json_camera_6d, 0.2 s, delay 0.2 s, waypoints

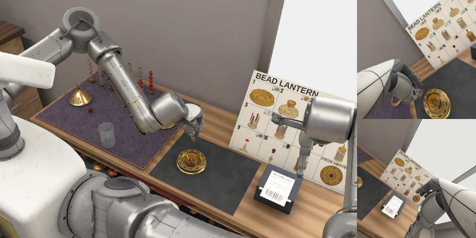R 308 87 838, -2 75 66, 50 -57 65, 104, tips 9 -10 133, 25 112 135, 6 113 135, -11 113 131. L 49 49 1135, 3 70 72, -51 63 -59, 2, tips 17 -41 134, 26 -57 135, 7 -60 135, -11 -46 60. Base. Camera 939, 2 -75 -67
{"right": {"position": [0.308, 0.087, 0.838], "rotation": [-0.864, -0.345, 0.367, 0.504, -0.566, 0.653], "gripper": 0.104, "thumb": [0.009, -0.010, 0.133], "index": [0.025, 0.112, 0.135], "middle": [0.006, 0.113, 0.135], "ring": [-0.011, 0.113, 0.131]}, "left": {"position": [0.049, 0.049, 1.135], "rotation": [0.862, 0.345, -0.371, -0.505, 0.628, -0.591], "gripper": 0.002, "thumb": [0.017, -0.041, 0.134], "index": [0.026, -0.057, 0.135], "middle": [0.007, -0.060, 0.135], "ring": [-0.011, -0.046, 0.060]}, "base": [0.000, 0.000, 0.000]}

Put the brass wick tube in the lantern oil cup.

{"right": {"position": [0.308, 0.087, 0.838], "rotation": [-0.865, -0.343, 0.366, 0.501, -0.569, 0.651], "gripper": 0.104, "thumb": [0.009, -0.010, 0.133], "index": [0.025, 0.112, 0.135], "middle": [0.007, 0.113, 0.135], "ring": [-0.011, 0.113, 0.131]}, "left": {"position": [0.049, 0.076, 1.157], "rotation": [0.862, 0.344, -0.371, -0.505, 0.628, -0.591], "gripper": 0.000, "thumb": [0.015, -0.050, 0.131], "index": [0.025, -0.054, 0.134], "middle": [0.006, -0.054, 0.132], "ring": [-0.011, -0.046, 0.060]}, "base": [0.000, 0.000, 0.000]}
